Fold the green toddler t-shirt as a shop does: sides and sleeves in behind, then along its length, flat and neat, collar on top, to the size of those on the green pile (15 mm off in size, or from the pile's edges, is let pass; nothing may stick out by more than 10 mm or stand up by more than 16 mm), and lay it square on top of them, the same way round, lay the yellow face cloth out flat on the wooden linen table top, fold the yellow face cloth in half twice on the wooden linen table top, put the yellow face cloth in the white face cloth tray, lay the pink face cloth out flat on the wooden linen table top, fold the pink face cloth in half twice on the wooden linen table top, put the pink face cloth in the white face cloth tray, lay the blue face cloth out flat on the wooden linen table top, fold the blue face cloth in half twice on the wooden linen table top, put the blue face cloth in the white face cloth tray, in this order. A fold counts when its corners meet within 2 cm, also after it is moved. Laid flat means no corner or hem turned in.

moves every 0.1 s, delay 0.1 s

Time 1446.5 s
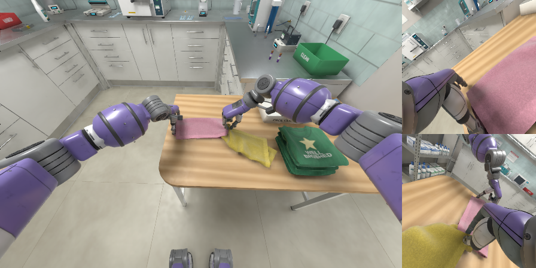C551 R526613351500600500400500500000t515537623i516555624m507545563r490543556e581552289 L463621365501600505487505401070t515511623i515396624m507457574r490460566e409566283 E500552

hold
hold
L500497500
L500491500
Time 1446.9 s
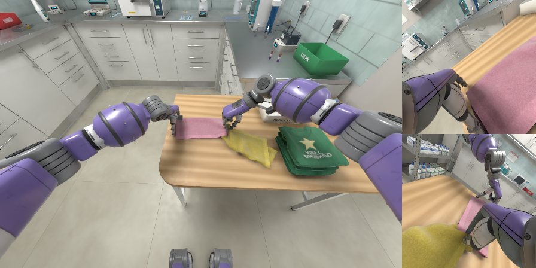C551 R526613351500600500400500500000t515537623i516555624m507545563r490543556e581552289 L463621365501600505487505401072t515513622i515396624m507457574r490460566e409566283 E500552

L502484499t500499501
L506481495
L509481491
L511482490
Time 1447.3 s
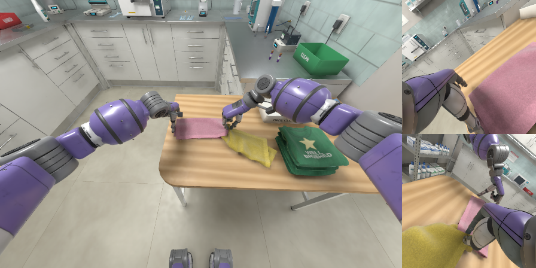C551 R526613351500600500400500500000t515537623i516555624m507545563r490543556e581552289 L465615364501600505487505401071t515512623i515395624m507457574r490460566e408564283 E500552

L512481490
L511481490
L509485492
hold
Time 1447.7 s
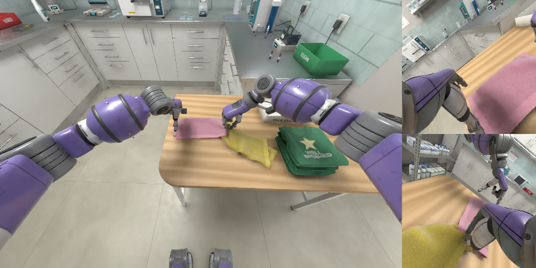C551 R526613351500600500400500500000t515537623i516555624m507545563r490543556e581552289 L469608360501600505487506401071t515512623i515395624m507457574r490460566e407563284 E500552

hold
L500500500
hold
L500500499500502500500t500499500i499500500
L500500497499505500500e495495500
